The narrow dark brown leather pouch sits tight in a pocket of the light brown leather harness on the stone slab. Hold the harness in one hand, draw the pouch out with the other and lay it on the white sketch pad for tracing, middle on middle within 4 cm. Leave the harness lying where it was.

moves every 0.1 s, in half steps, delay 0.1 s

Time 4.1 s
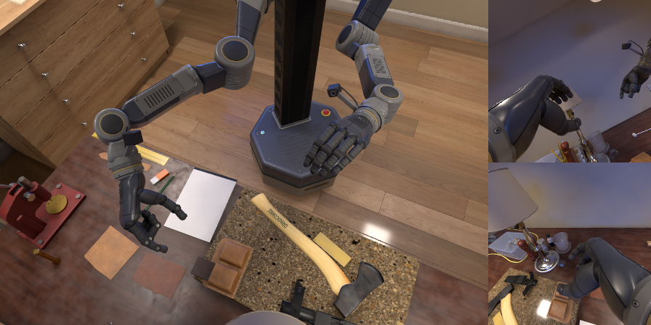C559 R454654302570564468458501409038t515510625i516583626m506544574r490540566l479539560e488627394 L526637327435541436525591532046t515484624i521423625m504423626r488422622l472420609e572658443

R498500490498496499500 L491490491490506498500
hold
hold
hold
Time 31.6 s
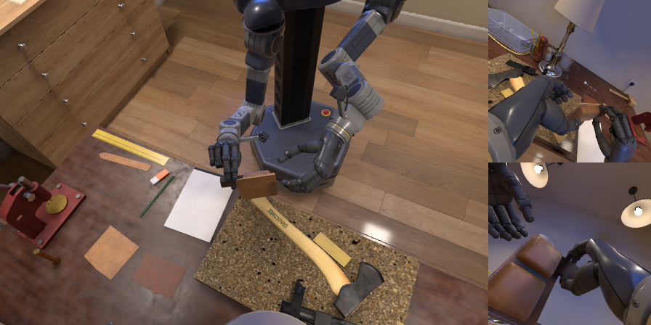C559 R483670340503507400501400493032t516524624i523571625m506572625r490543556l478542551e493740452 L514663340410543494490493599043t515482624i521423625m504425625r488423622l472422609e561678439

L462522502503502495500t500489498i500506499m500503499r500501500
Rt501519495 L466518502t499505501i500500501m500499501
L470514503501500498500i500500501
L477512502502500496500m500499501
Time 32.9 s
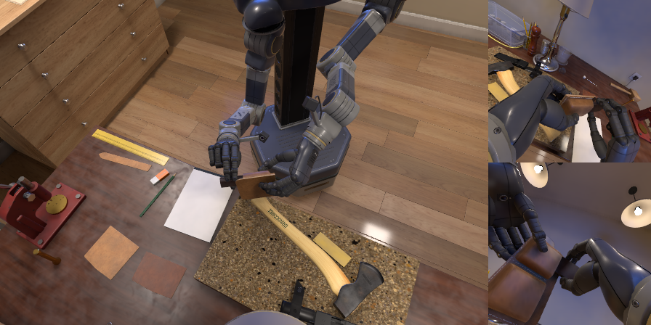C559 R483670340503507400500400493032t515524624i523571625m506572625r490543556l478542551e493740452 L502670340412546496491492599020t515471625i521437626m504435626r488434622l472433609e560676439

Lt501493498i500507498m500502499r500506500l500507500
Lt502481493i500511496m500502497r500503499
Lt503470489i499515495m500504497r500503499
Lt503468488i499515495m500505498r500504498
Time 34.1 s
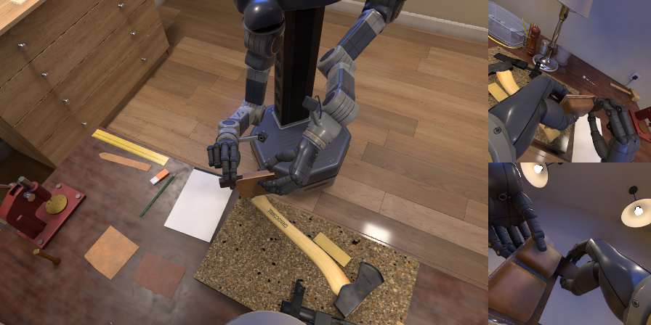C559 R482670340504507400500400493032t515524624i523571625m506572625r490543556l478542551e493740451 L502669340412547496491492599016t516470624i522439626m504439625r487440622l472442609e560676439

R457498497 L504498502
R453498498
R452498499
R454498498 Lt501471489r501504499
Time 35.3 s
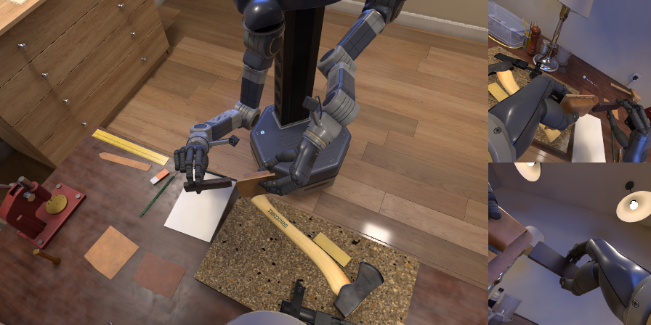C559 R461671338503508400500400492032t515524624i523571625m506572625r490543556l478542551e487737446 L502669340412547496491492599016t516470624i522439626m504439625r487441622l472442609e560676439

R495514511521506497500
R495518511526508497500
R495520511530508497500
R493522510535508496500
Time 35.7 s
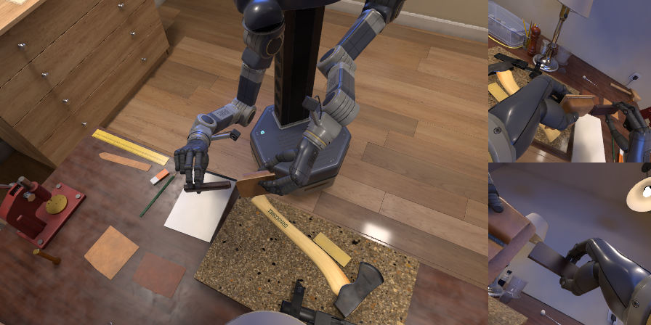C559 R460676339499526403497403474032t515524624i523571625m506572625r490543556l478542551e483737450 L502669340412547496491492599016t515470624i522439626m504439625r487440622l472442609e560676439

R491524509536508495500
R490524511534510494500
R490524511533510496500
R491524509535508496500 Lt499472489r501505498l501502499
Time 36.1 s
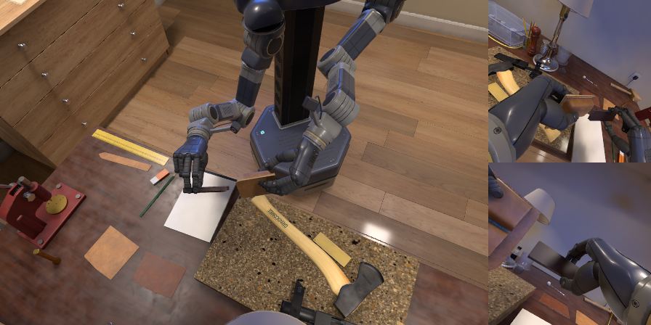C559 R458682342494550414491414451032t515524624i523571625m506572625r490543556l478542551e482736448 L502669340412547496491492599016t515470624i522439626m504439625r487440622l472442609e561676439

R491524509535508496500
R491524509535510496500
R491524509535510496500
R492524507533508496500e469476477
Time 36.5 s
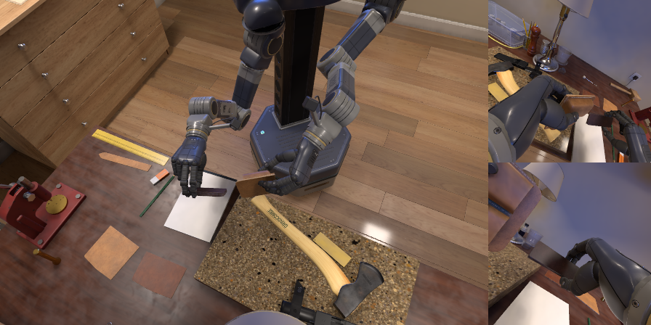C559 R456689344491571430484430430032t515524624i523571625m506572625r490543556l478542551e478733443 L502669340412547496491492599016t515470624i522439626m504439625r488441622l472442609e560676439

R492526507533508496500
R492526507535508496500
R492526507535508496500
R492524507535508496500
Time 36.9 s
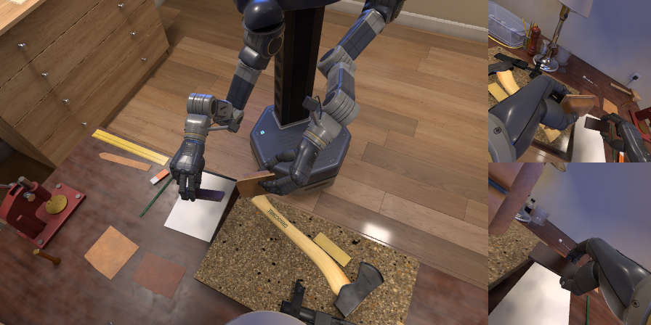C559 R453696346490587452477451416032t515524624i523571625m506572625r490543556l478542551e472728438 L502669340412547496491492599016t515470624i522439626m504439625r488441622l472442609e560676439

R490526506533510496500
R490526506533510496500
R492526507533508496500
R492524507530506497500
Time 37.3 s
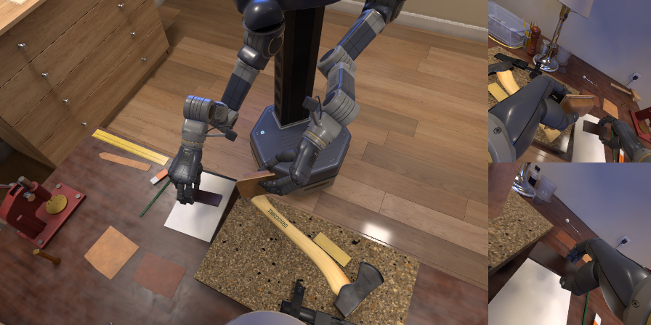C559 R451703348491597477469475408032t515524624i523571625m506572625r490543556l478542551e467722432 L502669340412547496491492599016t515470624i522439626m504439625r488441622l472442609e560676439

R493526506528506498500
R493528506523506498500
R495532506517504497500
R495536506512504499500
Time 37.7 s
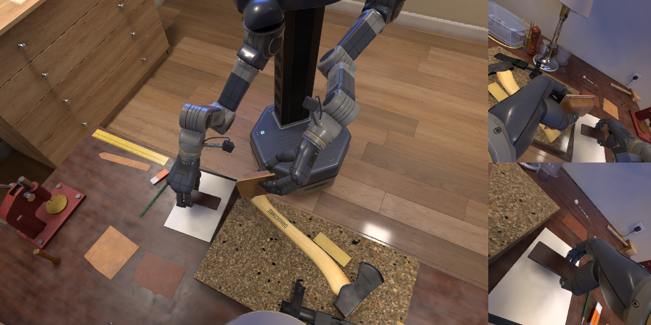C559 R449710350493600497465495407032t515524624i523571625m506572625r490543556l478542551e465717428 L502669340412547496491492599016t515470624i522439626m504439625r488441622l472442609e560676439

R497530505509502500500
R498518504
R499508502502500501500
hold
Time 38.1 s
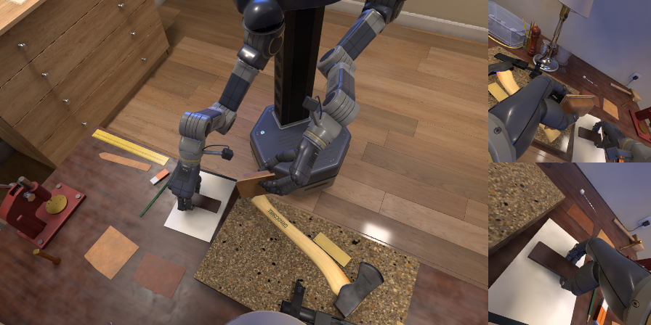C559 R448716350494600502464500407032t515524624i523571625m506572625r490543556l478542551e466718428 L502669340412547496491492599016t515470624i522439626m504439625r488441622l472442609e560676439

R501500503
Lt498472489m501504499l501501500
Rt501514497i500494499m500493498
Rt500505499i500498499m500497499
Rt500499500i500501500m500501500
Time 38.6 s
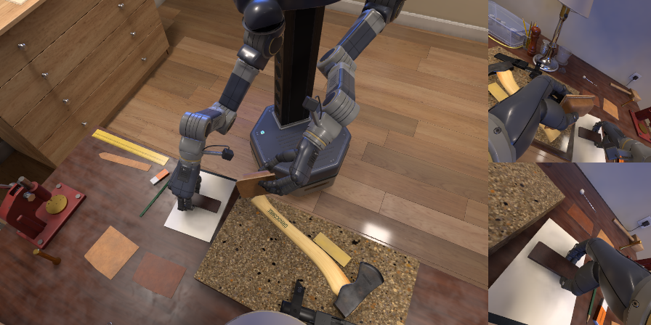C559 R449716350493600503463500407032t515524624i523571625m506572625r490543556l478542551e466718428 L502669340412547496491492599016t515470624i522439626m504439625r488441622l472442609e560676439

Rt500498500i500502500m500502500
Rt500498500i500504500m500503500
Rt500497500i500505500m500504500
Rt500489500i500512500m500511500r500498503l500499501
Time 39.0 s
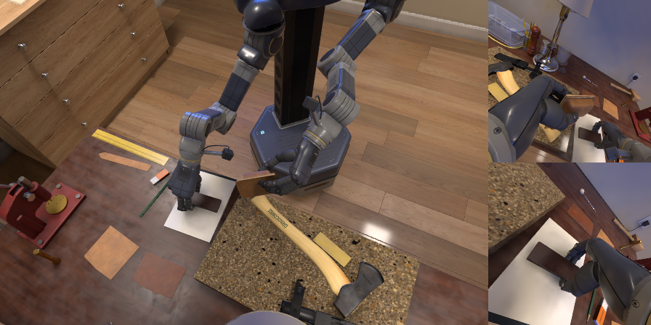C559 R448716351493600503463500407039t515520624i523573625m506574625r490543556l478542551e466718428 L502669340412547496491492599016t515470624i522439626m505439625r488440622l472442609e560676439

Rt501488500i500513501r500498506l501498505
Rt501488499i500513500m500505500r500499504l500499504
Rt500496500i500509500r500499503l500499503
Rt500501500r500500502l500500502
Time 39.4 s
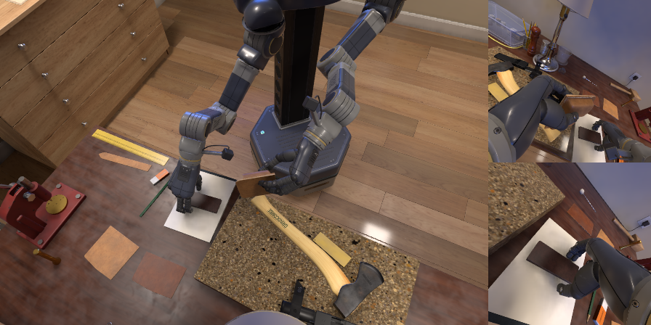C559 R448716351493600503463500407061t515509624i523585625m506584625r490541561l478540555e466718428 L502669340412547496491492599016t515470624i522439626m505439625r488440622l472442609e560676439

Ri501503500
Ri501501500r500500502
R501498503i501499500r500500502l500500502
Ri500498500r500499503l501499503
Rt500505500i500497500m500498500
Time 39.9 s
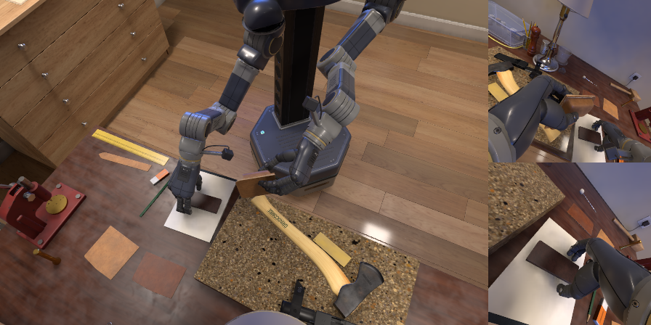C559 R448716351493600503463500407062t515510624i524589625m506583625r490541563l478540557e466718428 L502669340412547496491492599016t515470624i522439626m505439625r488440622l472442609e560676439

R501496503t500508500i500496501m500497500r500500501l501500500
R501484503t500505500m500499500
R504470502498500499500t500497500m500503500l500501500
R514460504489498499500t500492500i500500499m500505500r500500501l500500501e492492498
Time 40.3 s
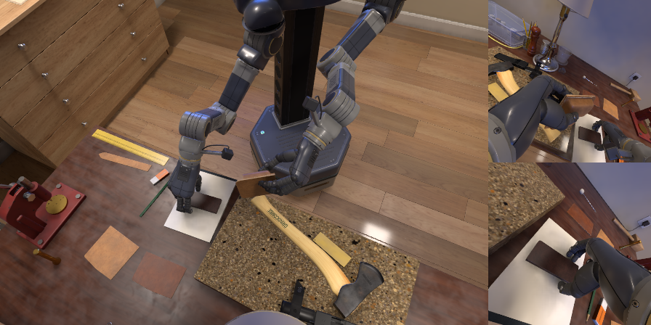C559 R448715351493600503463500407053t515516624i524586626m506581625r490540565l479539559e466718428 L502669340412547496491492599016t515470624i522439626m505439625r488440622l472442609e560676439

R523456507480494500500t500492500i500501499m500505500
R532460508471490500500t500487500i500510499m500511500
R538464509468488498500t500481499i500518500m500518500
R538466509466488497500t500481499m500519500
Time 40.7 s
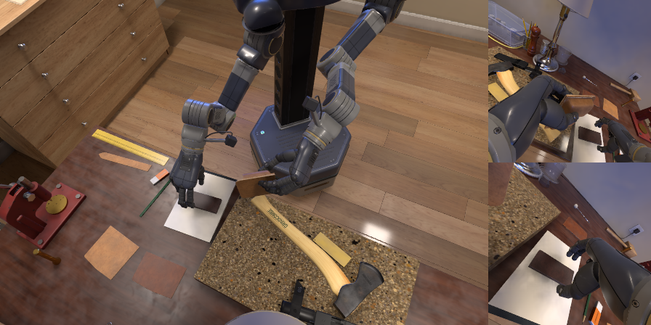C559 R453706351494599488467487406067t515506624i524588625m506588625r490540566l479539560e466719429 L502669340412547496491492599016t515470624i522439626m505439625r488440622l472442609e560676439

R538468509465490499500m500512500
R540470510465490499500i500503499
R540470510465488499500
R538472509465488499500
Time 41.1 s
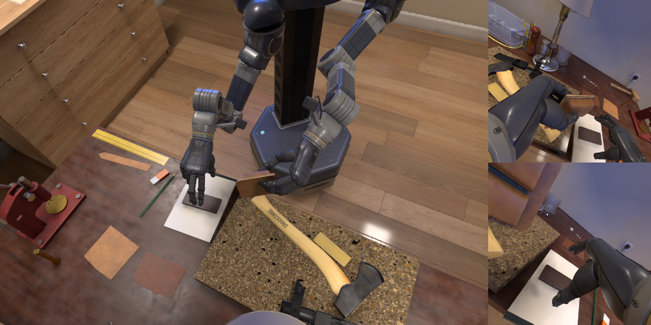C559 R462699351497593462475463411096t515488623i524604625m506606625r490540566l479539560e472726435 L502669340412547496491492599016t515470624i522439626m505439625r488440622l472442609e560676439

R538474509465488499500
R538476509465488499500
R539478507466488497500
R539478507466488497500
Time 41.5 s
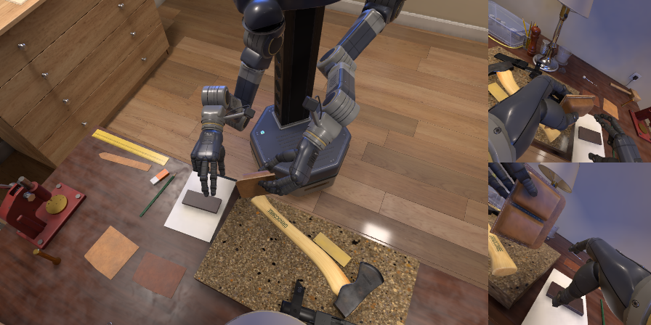C559 R470693352501579439483440422096t515488623i524603625m506606625r490540566l479539560e480734443 L502669340412547496491492599016t515470624i522439626m505439625r488440622l472442609e560676439

R540480508465488499500
R540480508465488499500
R539480505465488499500
R539480505465488499500 Lr501506497
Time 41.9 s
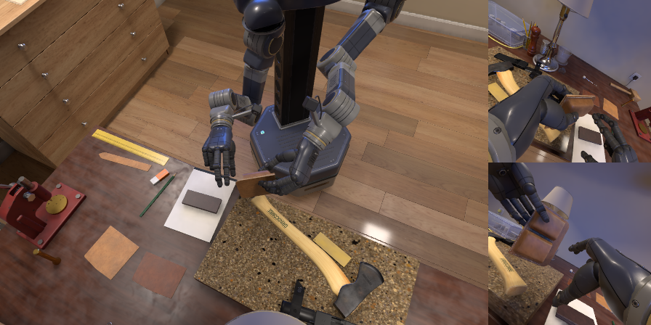C559 R479688352508561421489422439096t515487623i524603625m506606625r490540566l479539560e490739453 L502669340412547496491492599016t515470624i522439626m505439625r488440622l472442609e560676439

R539482507463488498500
R537482506465490499500
R536482504468490498500 Lr500505498
R533484505470490499500
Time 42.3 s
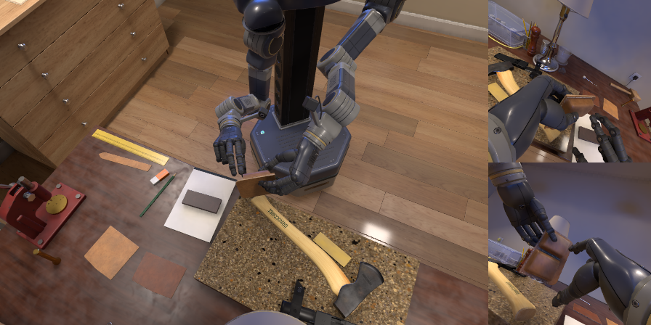C559 R488683352516537409493408461096t515487623i524603625m506606625r490540566l479539560e498742461 L502669340412547496491492599016t515470624i522439626m505439625r488441621l473442609e561676439

R529486505472490498500
R525486503477492498500
R521488503482494500500
R512492503
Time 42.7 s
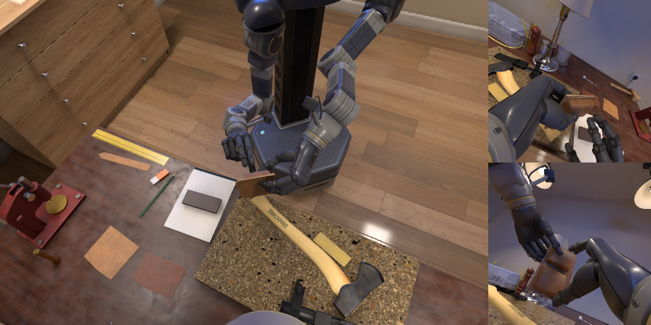C559 R494679353523518404493402480096t515487623i524603625m506606625r490540566l479539560e502742464 L502669340412547496491492599016t515470624i522439626m505439625r488440621l472442609e561676439

R504496502496498500500
hold
R501498503500500500500
hold
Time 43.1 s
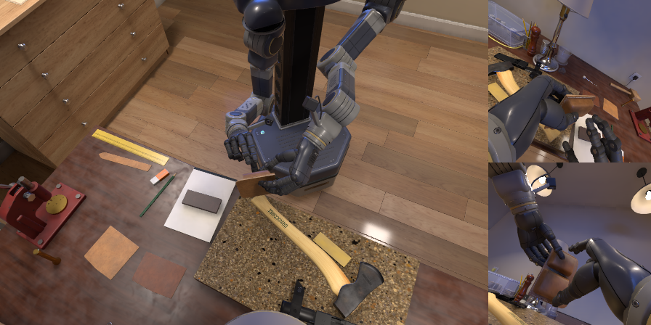C559 R496678352524513404494401485096t515487623i524603625m506606625r490540566l479539560e502742464 L502669340412547496491492599016t515470624i522439626m505439625r488440621l472442609e560676439

hold
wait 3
Rt500498500i500505498m500501500
Rt500491496i499513494m499507497r500500509l500499504
Rt499484491i498519489m499513492r497517537l500503524
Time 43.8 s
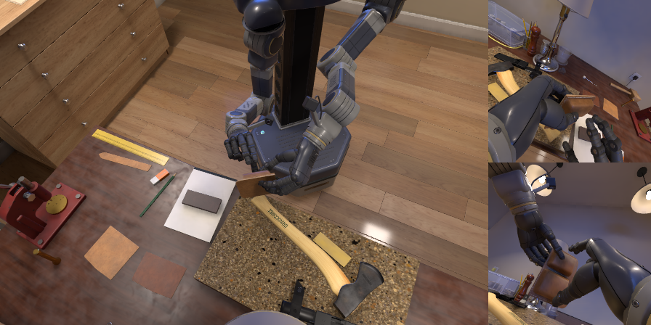C559 R496678353524514404494401484096t515487623i524604625m506606625r490540566l479539560e502742464 L502669340412547496491492599016t515470624i522439626m505439625r488440621l472442609e560676439

Rt501481486i498523484m498520485r496556547l495531544
Rt501484487m498514488r495584530l490572531
Rt500491492i499510491m499512491r498572504l491582500
Rt499496496i499504495m499506496r502535492l496554484
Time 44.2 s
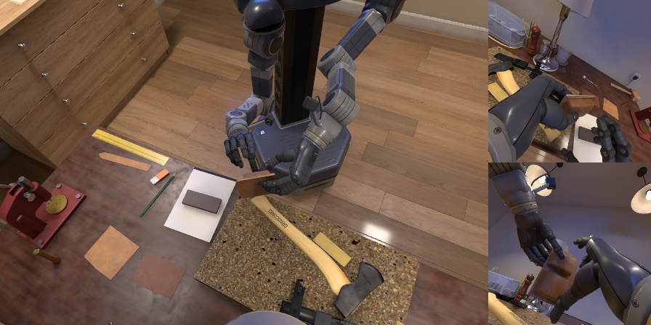C559 R496678353524514404494401484096t516467610i522626612m505625612r486589616l473567605e502742464 L502669340412547496491492599016t515470624i522439626m505439625r488440621l472442609e560676439

Rr502515492l501519486
Rt500502501i500494504m500497502r502501501l502500500
R502496501t500509508i500487510m500488509r500492508l502489510
R503492499t500512509m500488510l501489510
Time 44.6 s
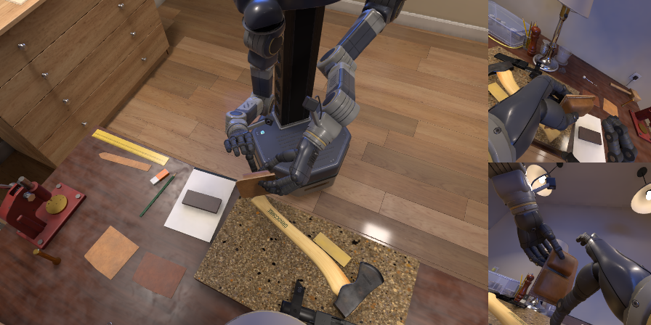C559 R496678353524514404494401485096t515464607i521629608m504630609r487628607l471620589e502742464 L502669340412547496491492599016t515470624i522439626m505439625r488440621l472442609e560676439

R504488497t500511508i500487509m500488509r500488509l501488509
R504486495t500508505i500488508m500488508r500487508l501490507
R503484493499500502500t500505503i500488507m500487507r500487506l501488507
R504482491t500504503i500486505m500488505r500487503l500492505
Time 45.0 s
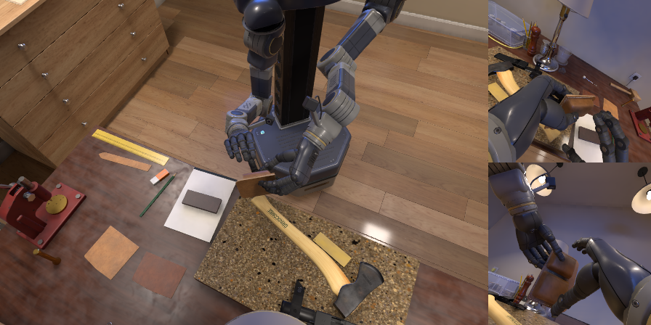C559 R496676351524514404494401484096t515477617i521613621m504615621r487614618l472606601e500742463 L502669340412547496491492599016t515470624i522439626m505439625r488440621l472442609e560676439

R504480491t500505503i500486503m500488502r500488501l500493503
R503480493t500507504m500488500r500488500l500493503e476496484
R503482493499500502500t500509504i500489500m500489500r500488500l500492503
R501484494t500512504i500490500m500488500r500488500l500492503
